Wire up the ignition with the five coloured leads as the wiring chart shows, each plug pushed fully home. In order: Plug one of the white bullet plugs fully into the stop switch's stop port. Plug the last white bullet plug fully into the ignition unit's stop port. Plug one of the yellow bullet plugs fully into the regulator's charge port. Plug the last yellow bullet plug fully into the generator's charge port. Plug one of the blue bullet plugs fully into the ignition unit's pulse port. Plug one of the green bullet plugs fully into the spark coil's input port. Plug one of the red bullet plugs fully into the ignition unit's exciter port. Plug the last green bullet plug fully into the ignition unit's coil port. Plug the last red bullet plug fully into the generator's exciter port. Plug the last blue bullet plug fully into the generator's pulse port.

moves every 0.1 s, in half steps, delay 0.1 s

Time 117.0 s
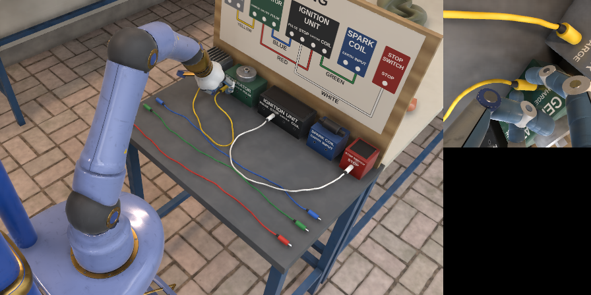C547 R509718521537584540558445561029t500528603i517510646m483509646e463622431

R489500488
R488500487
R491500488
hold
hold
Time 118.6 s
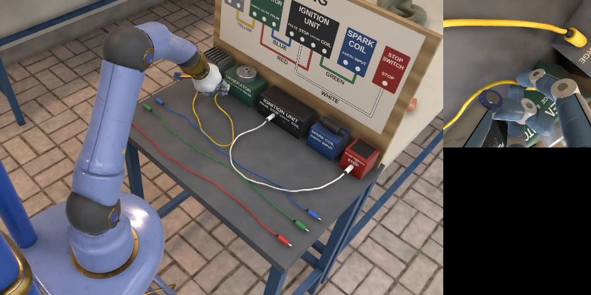C547 R507718519537584540558445561015t500528603i509503647m492503646e461621429

Ri482496490m518496490
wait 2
R500496500
R501494504
R506494509
R512496513
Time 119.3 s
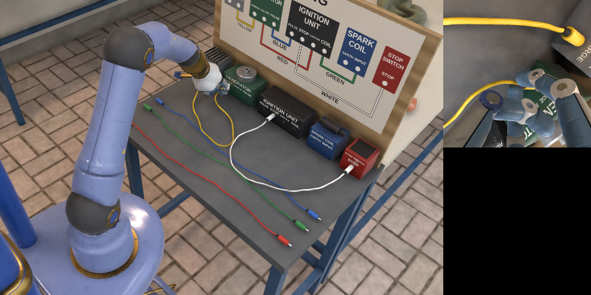C547 R508717519537584540558446561014t500528602i509501646m492501646e462621429

R514496515e518508506
R514496515
R516498512i493507499m506508499
R514498513t500500501i492510500m507511500
Ri491510499m508511499
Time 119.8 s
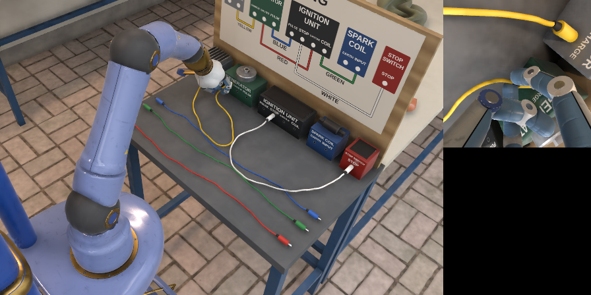C547 R510717522537584539558446561016t500528602i509496644m491496644e465622430

R511500510i490509498m509510499
Rt500500498i489509498m510510499
Rt500500497i489509498m510509499
hold
hold
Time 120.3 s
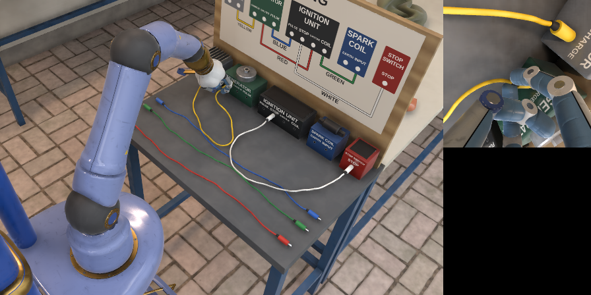C547 R510717522537584539558446561016t500528600i509495644m491495644e465623431

R507502504
R505502503
R502502499
R499502498
R502502499
hold
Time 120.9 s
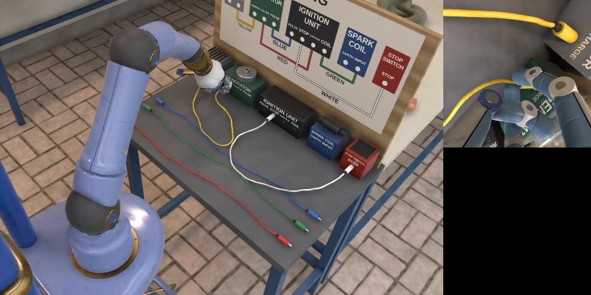C547 R509717521537584540558446561015t500528600i509499645m492499645e464622430

hold
Rt500499500i507504500m493504500
hold
Ri507504499m493504499
Ri507505499m493504499
Rt500501501i507506500m494504500
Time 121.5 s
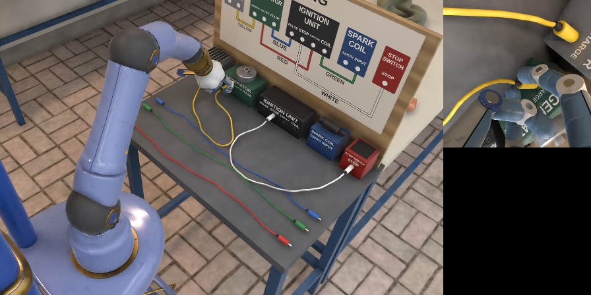C547 R509717521537584540558446561022t500527600i515502644m486502644e464622430

Ri502505502m498504502
Rt500501502i499503503m501504503
Ri497502502
hold
Rt500500501m501501500
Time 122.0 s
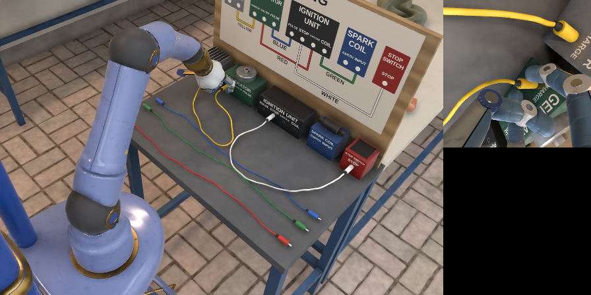C547 R509717521537584540558445561030t500528602i518509646m483508647e464622430

hold
hold
R494480493t500477521i499500489m500500489
R490460486500502500500t500456527i502502487m497502487
R499454465500514500500t500457525i503502489m496502489
R515462445501526502500
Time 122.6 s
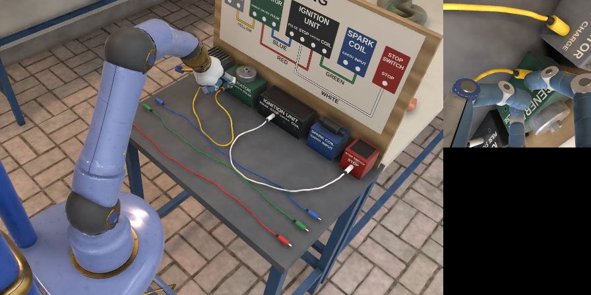C547 R508712519538584539559445560011t500497626i516509635m484509635e463620427

R531478428499532502500t500487504
R542494415498536501500
R549502409498538501500
R550504406498538501500
R552504406499538502500
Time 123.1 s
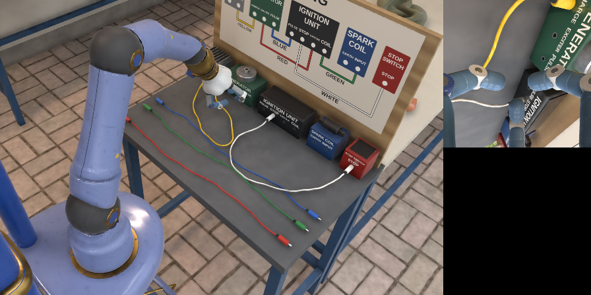C547 R520708495548584524576446536028t500478633i519511633m481511633e458614417

R549502411499538502500
R551502408498538501500
R551502408498538501500
R549502409499538502500
R549502409499538502500
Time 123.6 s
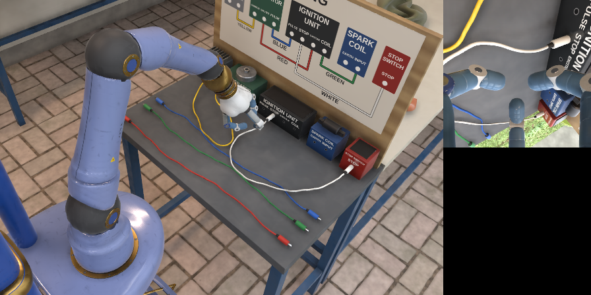C547 R533709473552585508584448511028t500478633i519511633m481511633e458612413

R550502406498538501500
R551502408498538501500
R552502406498538501500
R551502408500538500500
R549502411500536500500
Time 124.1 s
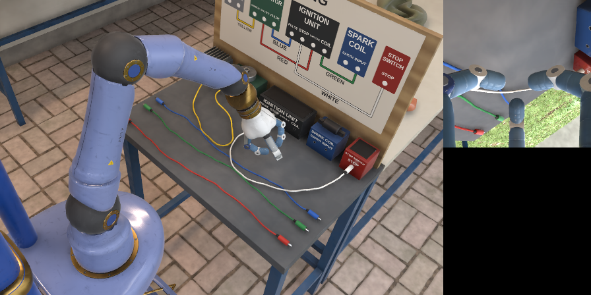C547 R547710447550586489584449481028t500478633i519511633m481511633e461612411

R551502410499536502500
R553502408499538502500
R551504408500538500500
R546506414500536500500
R541512421500532500500
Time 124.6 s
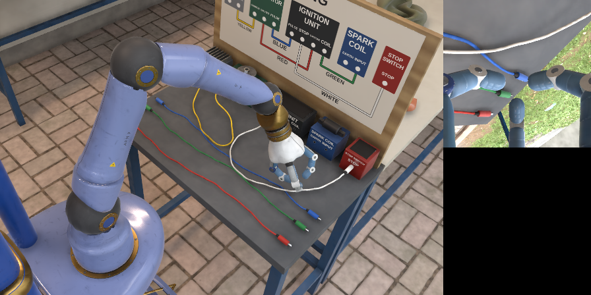C547 R561711423542587473573450453028t500478633i519511633m481511633e469615411

R532524446500526500500e538518504
R517530471500518500500
R505520488
R501506498499502498500
hold
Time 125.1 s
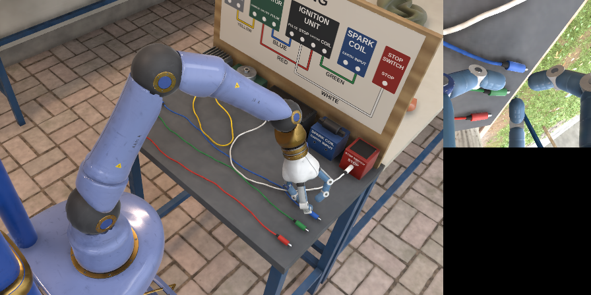C547 R567716412537587466564450441028t500478633i519511633m481511633e477619413

hold
R500500500
hold
hold
R498500501
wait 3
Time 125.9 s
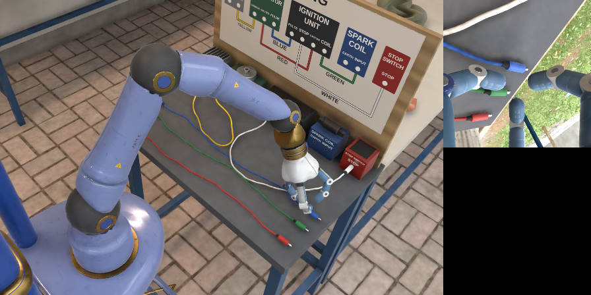C547 R566716412537587466564450441028t500478633i519511633m481511633e477619413

Rt500509506
Rt500512503
Rt500519493
Rt500521489
Rt500520488
Rt500518486
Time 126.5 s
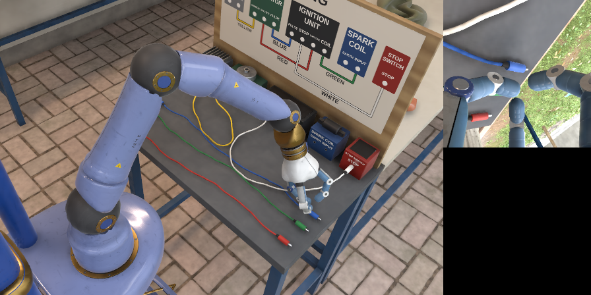C547 R566716412537587466564450441014t500502628i519511633m481511633e477619413

Rt500516484
Rt500515483
Rt500512484
hold
hold
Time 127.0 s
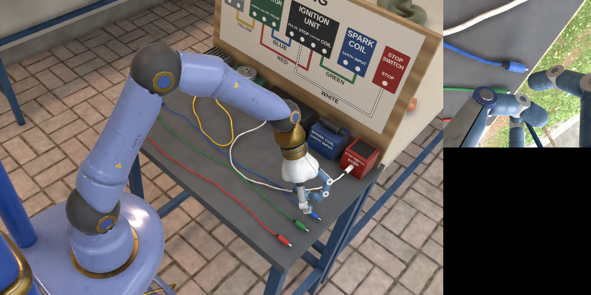C547 R566716412537587466564450441030t500525606i519511633m481511633e477619413

R502516499500502500500
R504532501t500501500
R504540501t500501501
R502538499t500500502
R500530500t500500501
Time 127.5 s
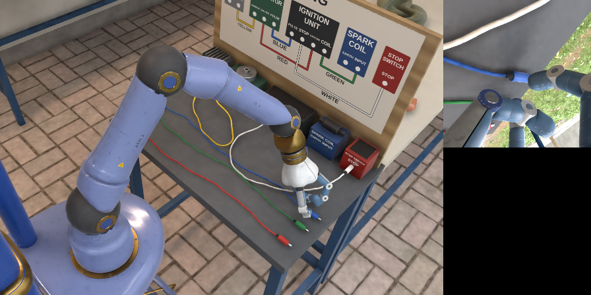C547 R567722412536587466563450441032t500528601i519511633m481511633e480621415

R500520500500500500500
hold
R500502500
hold
hold
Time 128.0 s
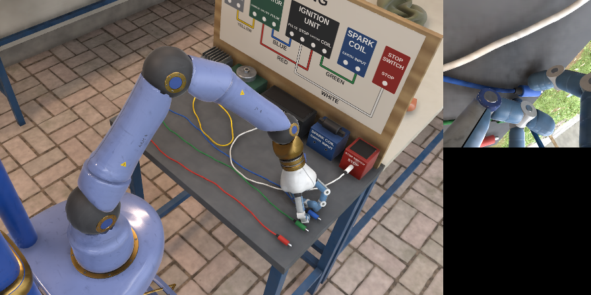C547 R567726412536587466563450441032t500528602i519511633m481511633e482623417

Ri493496502m507496502
Ri491495498m509495498
Ri490494497m510495497
Ri489493493m511494494
Ri489494492m511494493
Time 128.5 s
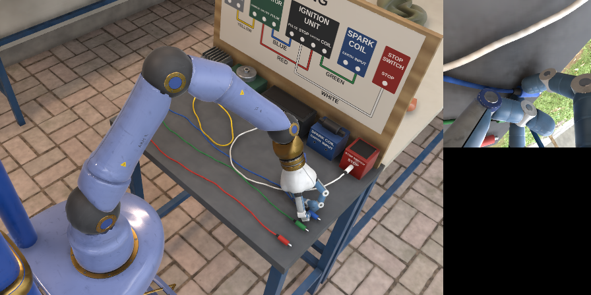C547 R567726412536587466563450441022t500528602i512507633m487507633e481623417

hold
Rt500500498
Rm511497494
hold
hold
